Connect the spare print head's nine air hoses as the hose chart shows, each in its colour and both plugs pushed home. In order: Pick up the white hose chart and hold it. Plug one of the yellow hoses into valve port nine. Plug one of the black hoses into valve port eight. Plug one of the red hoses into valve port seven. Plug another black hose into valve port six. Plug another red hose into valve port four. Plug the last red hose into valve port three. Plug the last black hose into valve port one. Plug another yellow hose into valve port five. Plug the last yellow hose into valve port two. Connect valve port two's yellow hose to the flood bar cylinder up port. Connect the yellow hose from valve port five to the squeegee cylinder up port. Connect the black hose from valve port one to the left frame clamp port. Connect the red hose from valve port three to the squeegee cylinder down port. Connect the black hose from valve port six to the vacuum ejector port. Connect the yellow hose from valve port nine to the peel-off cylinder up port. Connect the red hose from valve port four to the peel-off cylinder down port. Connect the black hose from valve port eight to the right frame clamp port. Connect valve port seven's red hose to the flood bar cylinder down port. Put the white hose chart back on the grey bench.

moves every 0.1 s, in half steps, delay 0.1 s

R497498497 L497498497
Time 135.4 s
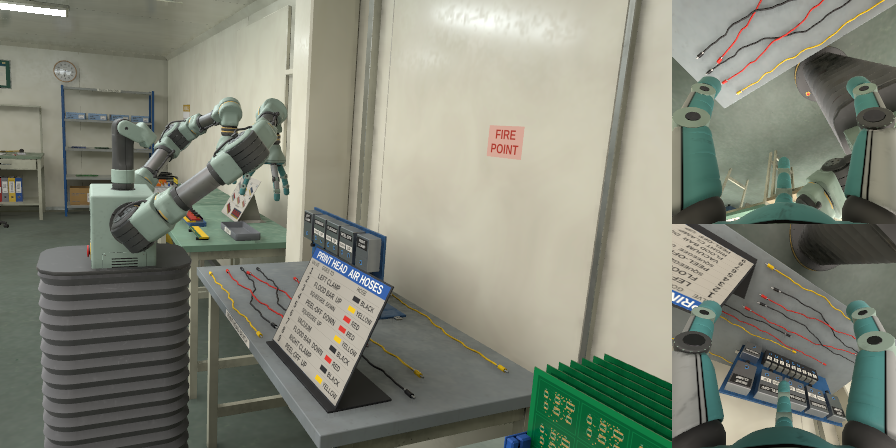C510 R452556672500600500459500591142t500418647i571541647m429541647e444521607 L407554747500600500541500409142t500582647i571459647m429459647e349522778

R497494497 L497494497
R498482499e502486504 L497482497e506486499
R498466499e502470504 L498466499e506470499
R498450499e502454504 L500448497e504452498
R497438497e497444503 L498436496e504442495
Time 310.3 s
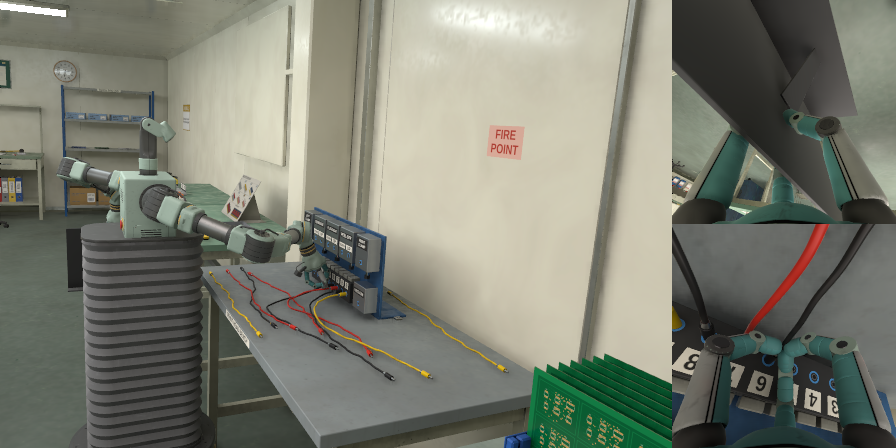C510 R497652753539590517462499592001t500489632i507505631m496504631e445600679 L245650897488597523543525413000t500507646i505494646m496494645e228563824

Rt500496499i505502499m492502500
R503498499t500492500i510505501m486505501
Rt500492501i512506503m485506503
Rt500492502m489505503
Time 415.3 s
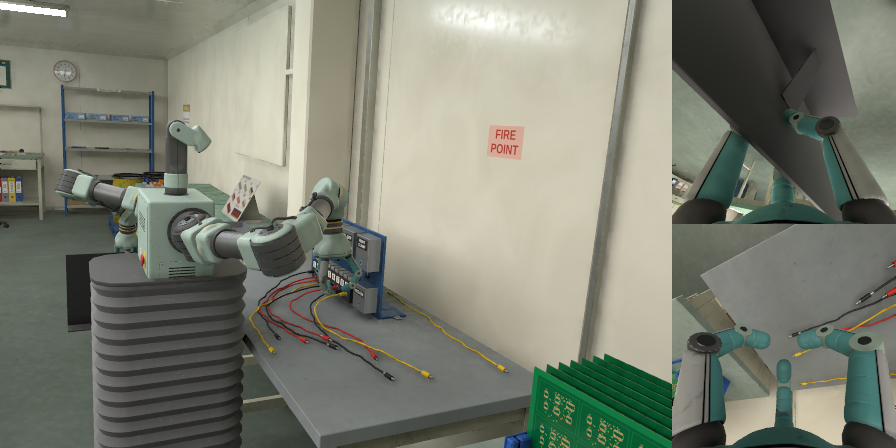C510 R508603577511599494544500590034t500475633i522512633m479512633e478564517 L302650778488597522544525414000t500507646i505494646m496494645e286563706

B502447501
B502452500
B502457501
B502461501
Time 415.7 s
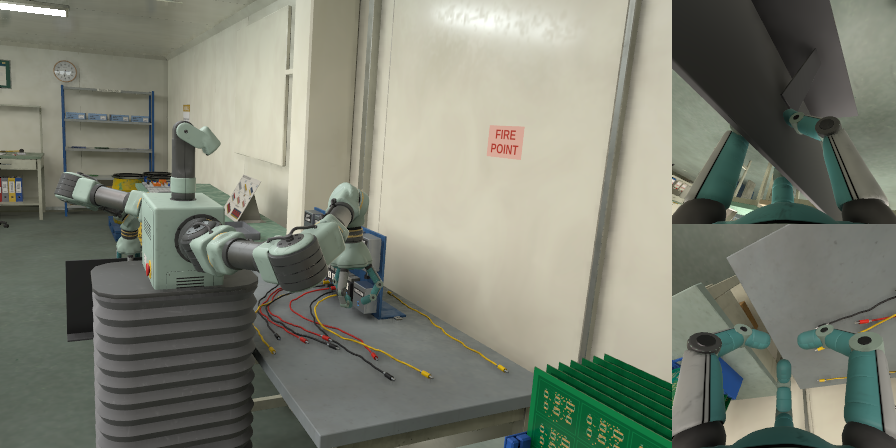C510 R519603556511599495544500590034t500475633i522512633m479512633e490564497 L312649757488597522544526414000t500507646i505494646m496494645e296563685

B501466501
B501472500
B501479500
B501485500
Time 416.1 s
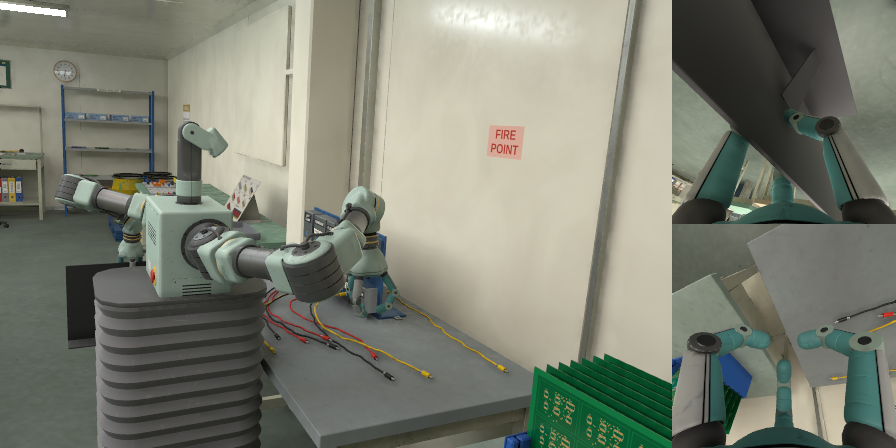C510 R526603543511599495544500590034t500475633i522512633m479512633e497564484 L319649743488597522544526414000t500507646i505494646m496494645e303563671

B500491500
hold
hold
hold
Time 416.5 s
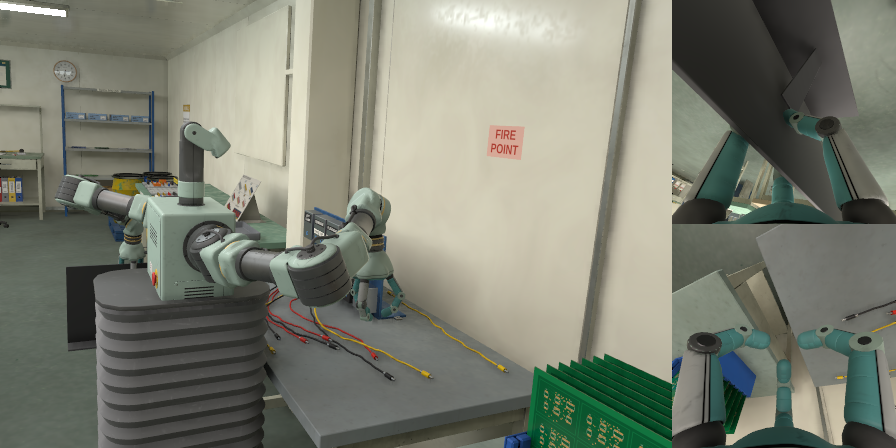C510 R528603539511599495544500590034t500475633i522512633m479512633e499564480 L321649739488597522544526414000t500507646i505494646m496494645e305563667

hold
hold
hold
Rt500501500i500500501
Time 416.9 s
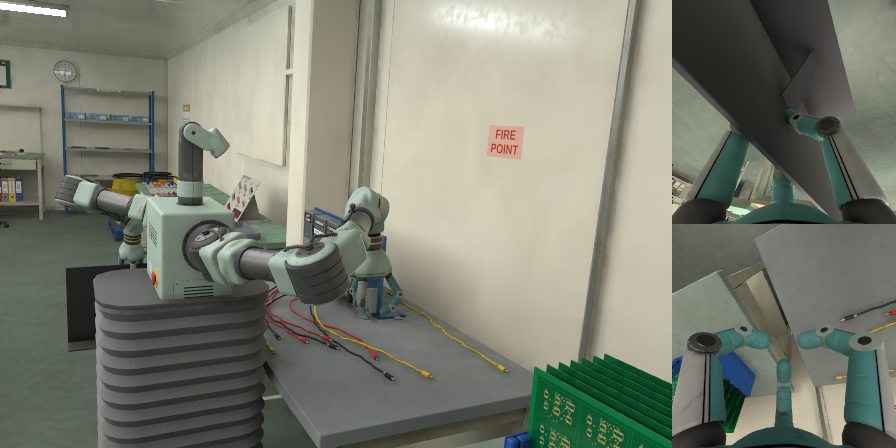C510 R528603540511599494544500590034t500475633i522512633m479512633e499564480 L321650740488597522544525414000t500507646i505494646m496494645e305563667

Rt500511503i497499505m502499505
Rt500528507i497501515m504497515
Rt500543503i492500520m504497520
Rt500548491i493500516m506496515
